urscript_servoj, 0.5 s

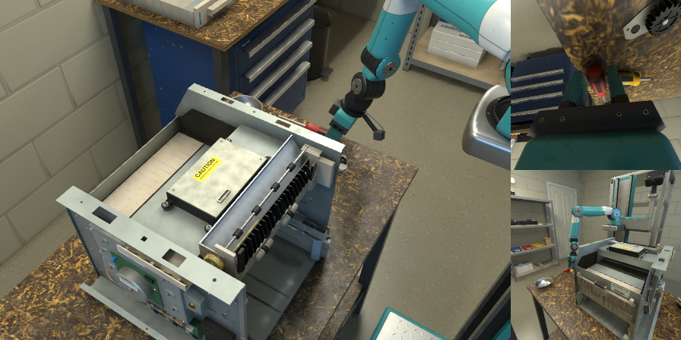R joints 32 82 96 -14 -11 144, 635 -281 30, 31 8 -95, -6 100 7, 36. Torso joints 904. Camera 278 664 941, 38 -57 -73, -83 -55 0
servoj([0.5609, 1.4356, 1.6727, -0.2415, -0.1867, 2.5178])
rq_move(158)
set_torso([0.904])

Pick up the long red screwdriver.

servoj([0.5579, 1.4656, 1.6458, -0.2388, -0.1896, 2.5195])
